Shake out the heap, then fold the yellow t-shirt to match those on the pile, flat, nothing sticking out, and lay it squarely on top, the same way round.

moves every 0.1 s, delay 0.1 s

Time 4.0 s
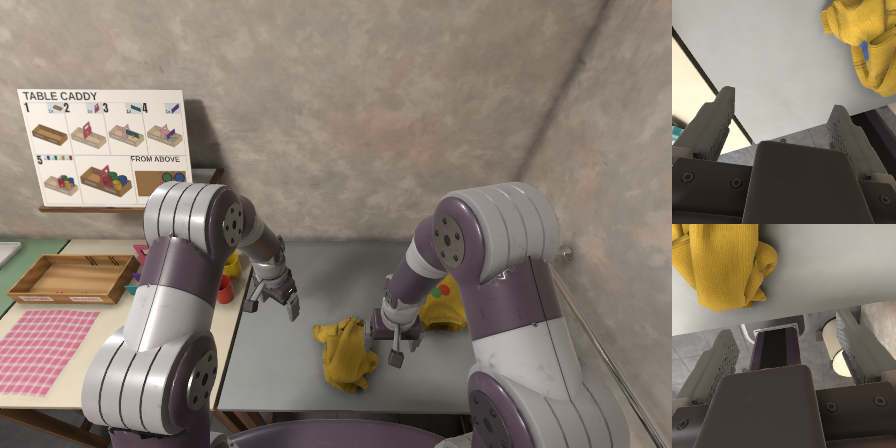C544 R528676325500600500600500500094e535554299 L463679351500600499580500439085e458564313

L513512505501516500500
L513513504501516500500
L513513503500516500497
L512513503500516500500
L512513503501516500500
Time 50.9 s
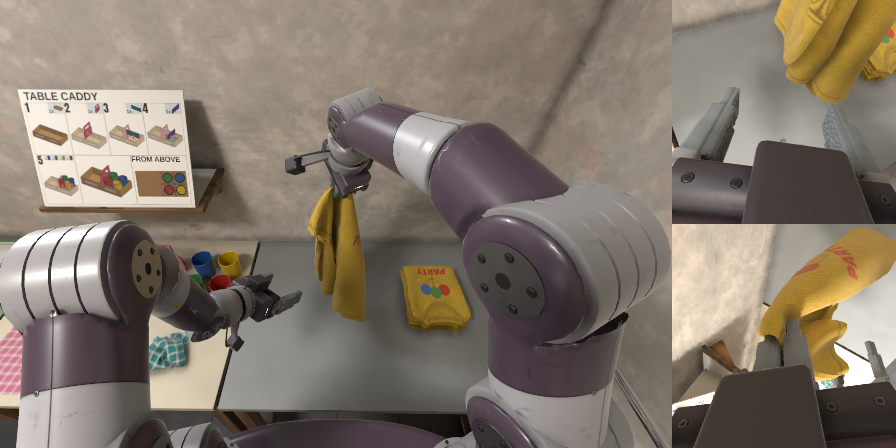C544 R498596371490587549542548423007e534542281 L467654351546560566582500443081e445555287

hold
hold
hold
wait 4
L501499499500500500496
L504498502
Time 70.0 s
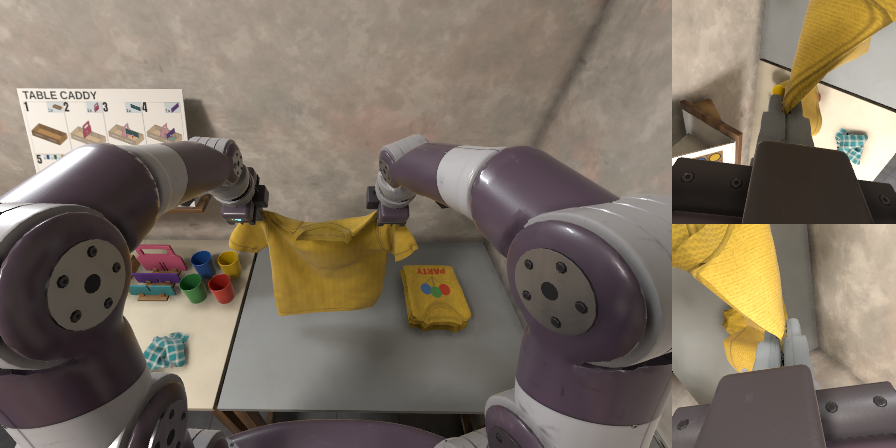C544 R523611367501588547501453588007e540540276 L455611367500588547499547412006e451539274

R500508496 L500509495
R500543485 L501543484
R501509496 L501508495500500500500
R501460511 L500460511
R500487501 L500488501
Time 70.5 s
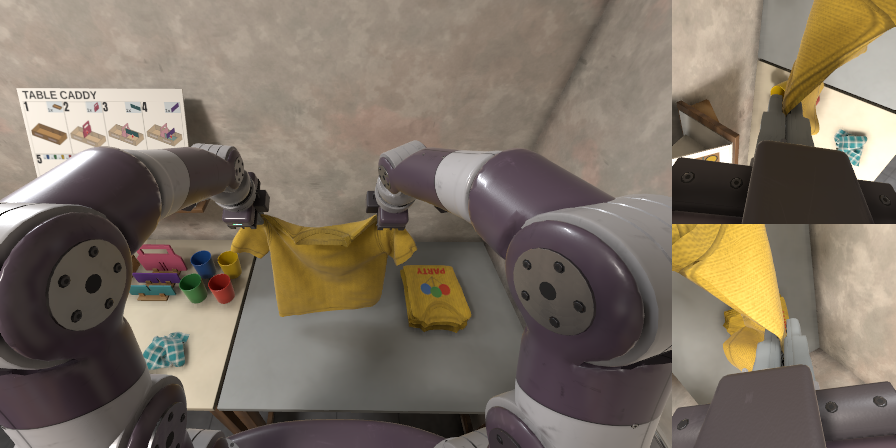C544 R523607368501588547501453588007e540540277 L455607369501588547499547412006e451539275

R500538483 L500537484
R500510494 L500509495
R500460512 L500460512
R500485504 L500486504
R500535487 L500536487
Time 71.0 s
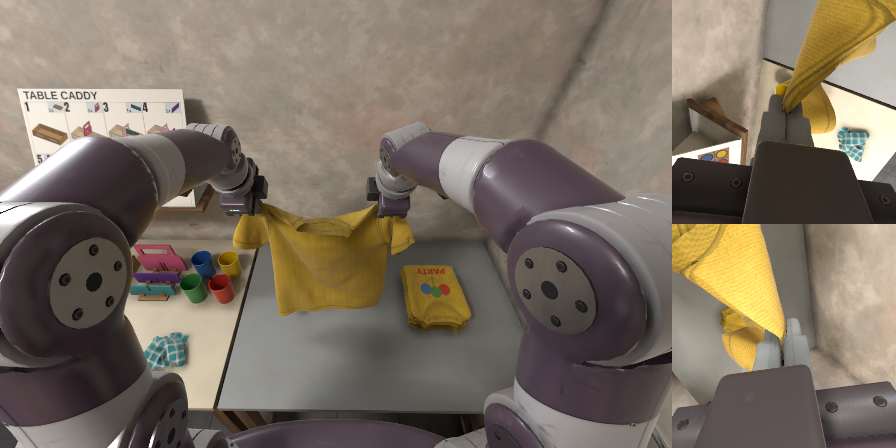C544 R523608368501588547501453588007e540540276 L455608369500588547499547412006e451539275

R500529488 L500528488
R500492499 L501491499
R501481504 L501481504
R501492502 L500492502
hold
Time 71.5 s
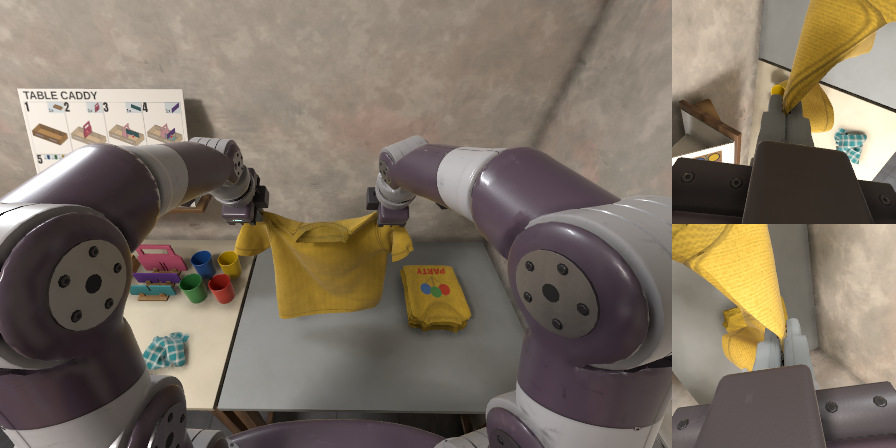C544 R523611367501588547501453588007e540540276 L455612367500588547499547412006e451539274

L500499499
hold
R500498498
hold
hold
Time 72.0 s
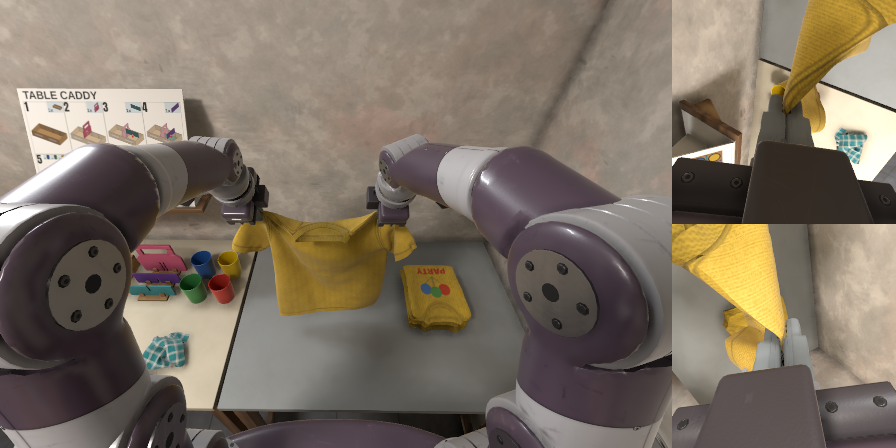C544 R523611366501588547501453588007e540540276 L455611367500588547499547412006e451539274

hold
hold
hold
hold
hold
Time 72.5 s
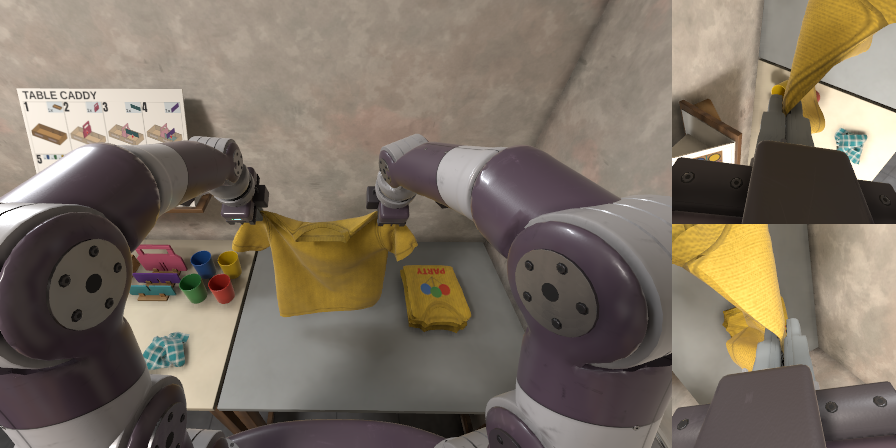C544 R523611366501588547501453588007e540540276 L455612367500588547499547412006e451539274

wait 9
R500499498 L500499498
R500500493 L500499493499500500500
R501500487499499500500 L500500487
R501501479497499500500 L500501479497500500500
R500502473496500500500 L499502474496500500500
R500503472496500500500 L499502472496500500500
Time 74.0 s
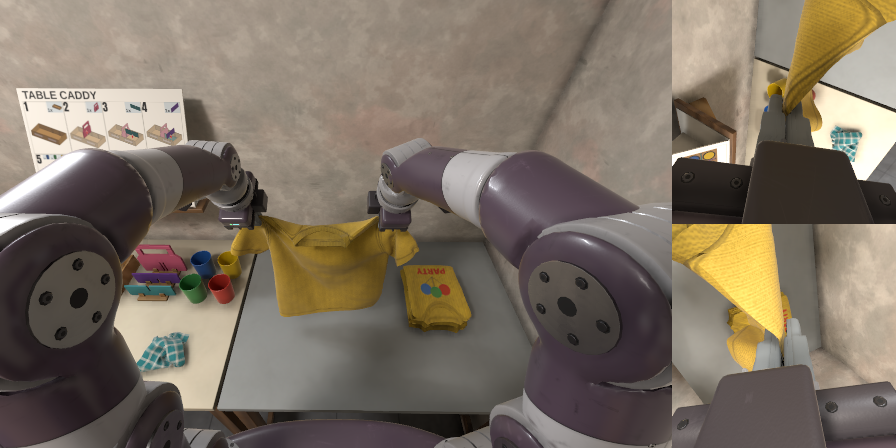C544 R523612362501589545501455589007e541539272 L455612362500589545499545411006e451538270

R501503472495500500500 L499504472495500500500
R501504472495500500500e504495485 L500505472495500500500
R500505472495500501500e504495485 L500505472495500500500
R500505472496500501500e504496485 L499505472495500500500
R500506472496500500500e504498485 L499506472495500500500
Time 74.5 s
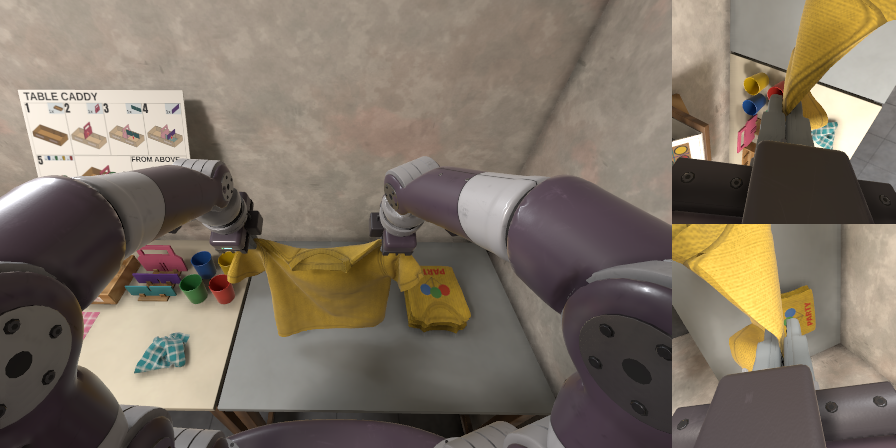C544 R523615346500593538501462593007e544538262 L455616347501593538499538407006e451537260

R501506473495499500500e504498486 L499505473496500500500
R501506473495499500500 L499506473496500500500
R500506472495500500500 L500506473495500500500
R500507471495500500500 L500507471494500500500
R500508470494500500500 L499507469494500500500
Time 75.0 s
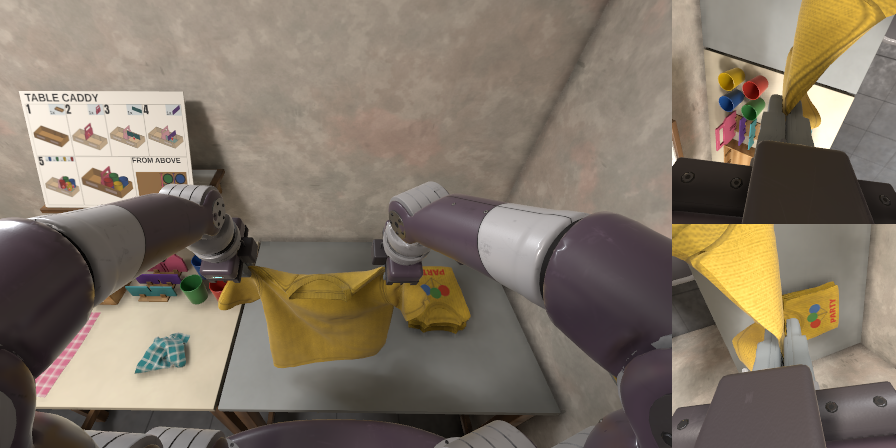C544 R523619332500595531501469595007e546538254 L454619333501595530499530405006e450538251

R500508468494500500500 L499508468494500500500
R500509468494500500500 L499510468494500500500
R501510469494500500500 L499511470494500500500
R501511474494500500500 L499511474494500500500
R500512479494500500500 L500512479494500500500
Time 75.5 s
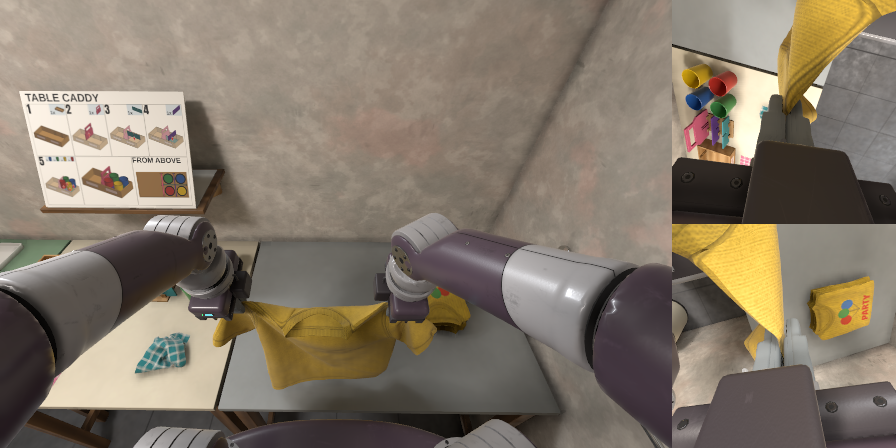C544 R523625316500598521501479598007e550539247 L453625317501598521499521402005e450539242

R500513487494500500500 L500513487495500500500
R500514495495500500500 L500514495495500500500
R500516505496500500500 L500516504496500500500
R500518512497500500500 L500518512497501500500
R500520518497500500500 L500520518
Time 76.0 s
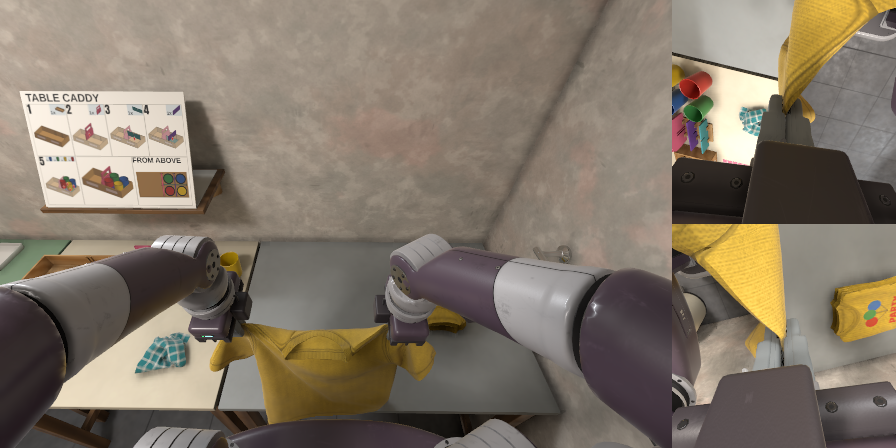C544 R523632313500599513501487599007e547538254 L453632313501599512499512401005e450538250

R500521520 L500521521498500500500
R500521521498500501500 L500521521
R501520520 L500520520499500500500
R501519518499500500500 L501519519499500500500
R500518517 L501518518
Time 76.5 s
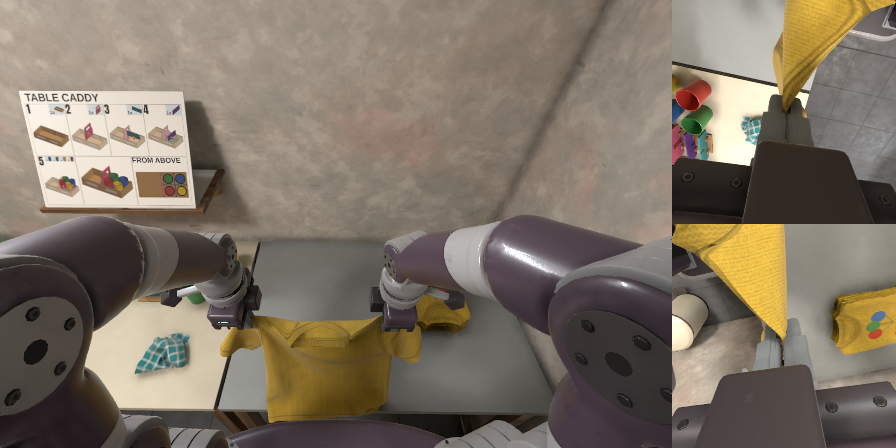C544 R524644322499600509501491600007e540540271 L453644323501600508498508400005e451539270

R500518517499500500500 L500518517500500500500
R501518517e492506530 L500517517500500500500e500505516
R501518517e496503518 L501518517e501510528
R500518517500500500500e494509527 L501518517499500500500e501505518
R500517517499500500500e496505518 L500518517e501510531
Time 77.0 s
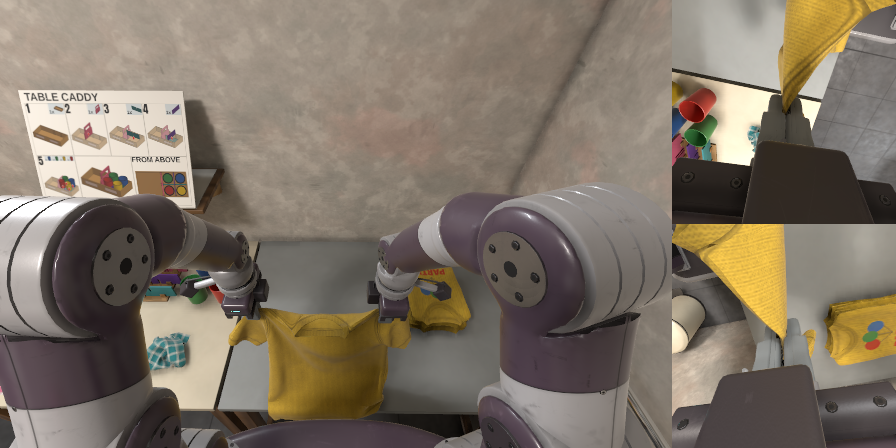C544 R524653332500600507501493600007e537544286 L454653332500600507499507400005e452544285

R500518517e495512528 L500518518499500500500e500504520
R500518518 L500518518e501513528
R501518517499500500500 L501517518e501514526
R501517517 L501517517499500500500e501514526
R501517517 L501517517e501516524
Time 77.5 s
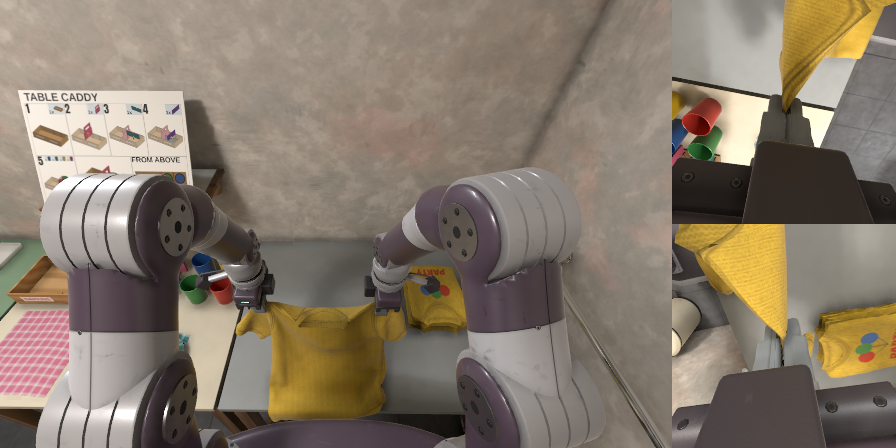C544 R524663341500600504501496600007e534551300 L454664342500600505499505400005e452551299

R500517517500500500500 L500517517e501516523
R500517517499500500500 L500517517500500500500e501516522
R500517518 L500517518e501517522
R501517518499500500500 L500517519499500500500e501518522
R501516518 L501516518e501519520
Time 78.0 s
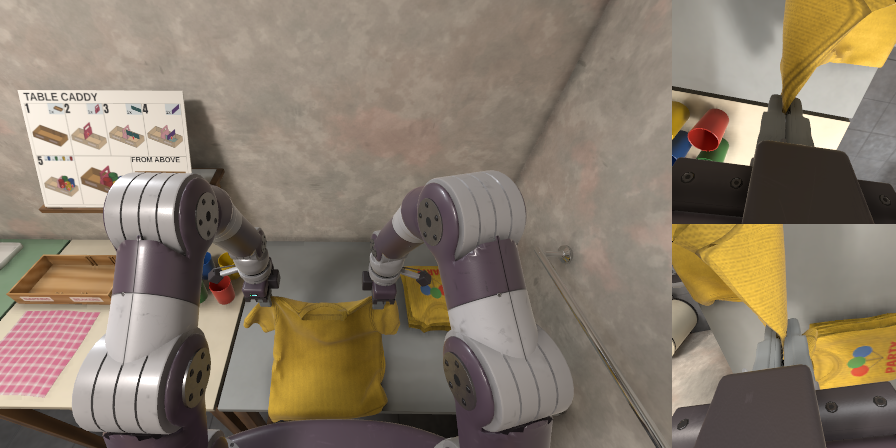C544 R524672350500600503501497600007e533558309 L454672351500600503499503400005e452558309

R500516518 L501516518e501519519
R500516518500500500500 L501516518500500500500e501519518
R500516518 L500516518e500520518
R501516519499500500500 L500516519499500500500e500520517
R501515519 L500515518e500520516
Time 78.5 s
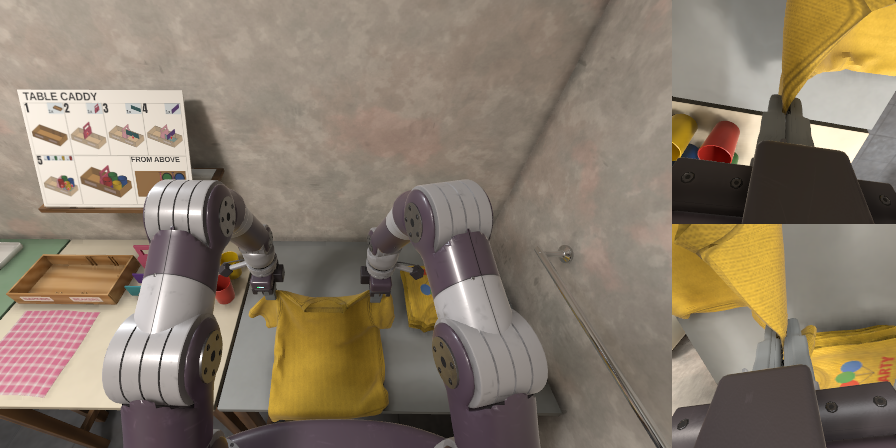C544 R523682361500600501501499600007e533570320 L454682362500600501499501400005e452569321

R501513515 L500513515e500517513
R500509510500500500500 L500509510
R500503504 L501503505
hold
hold
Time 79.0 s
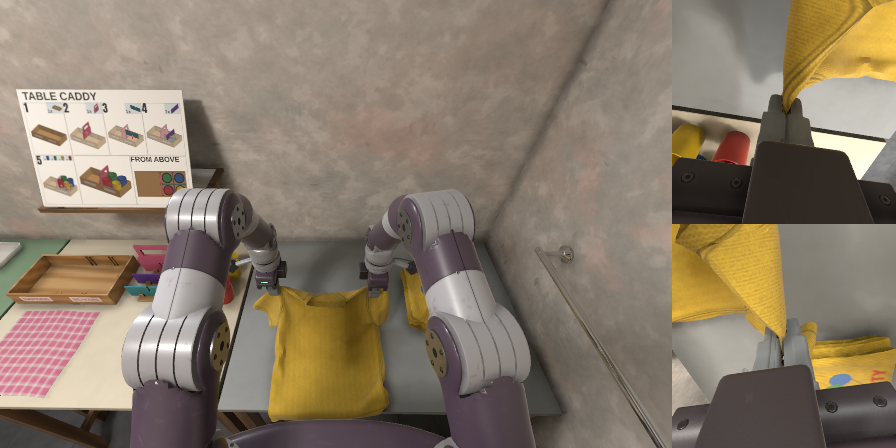C544 R524687367500600500501500600007e533576324 L454687368500600500499500400005e453575324

R500499499
hold
hold
hold
hold
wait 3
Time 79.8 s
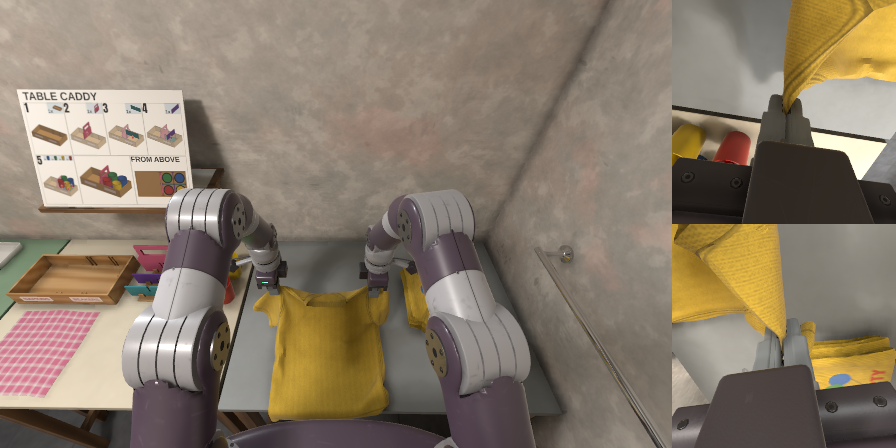C544 R524687368500600500501500600007e533576324 L454687368500600500499500400005e453575324

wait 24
B507500500
B519500499
B533499499
B544499499
L500502504 B549499499
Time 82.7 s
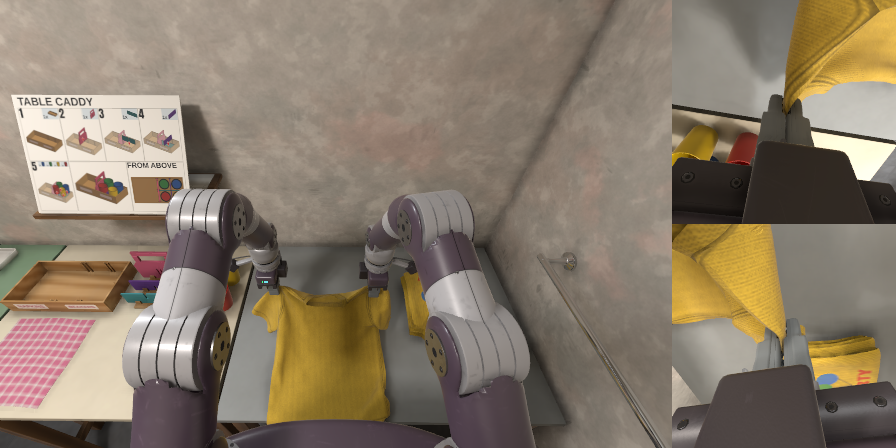C544 R524687369500600501501499600007e533576326 L454687369500600501499501400005e453575326

L500501501499500500500 B550499498
B547498498
L500497496 B538499499
B525499499
B511500500
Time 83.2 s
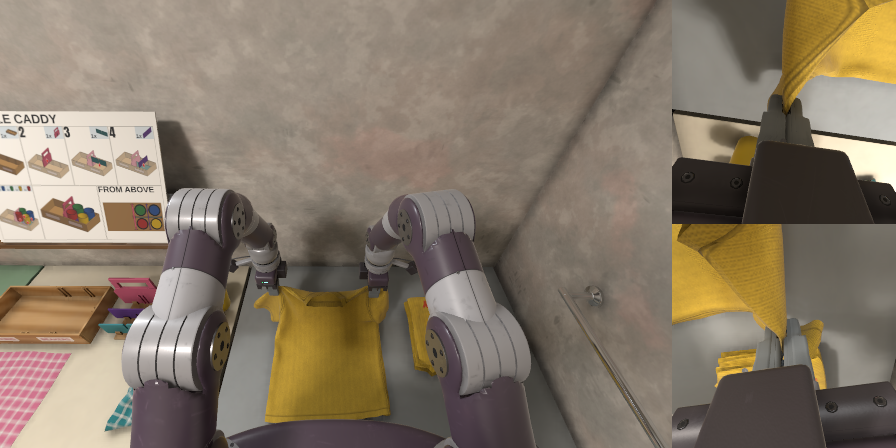C544 R524687366500600500501500600007e532575322 L454687367500600500499500400005e452574322

hold
hold
hold
hold
hold
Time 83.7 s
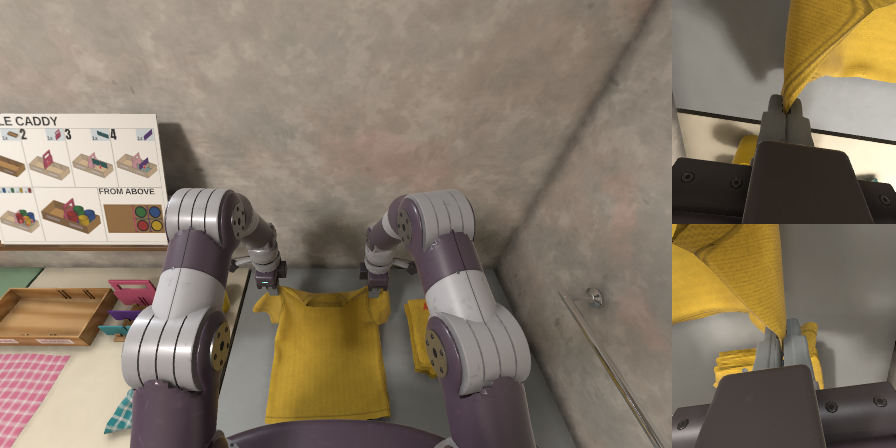C544 R524687368500600500501500600007e533576325 L454687369500600500499500400005e453575325

hold
hold
hold
hold
hold
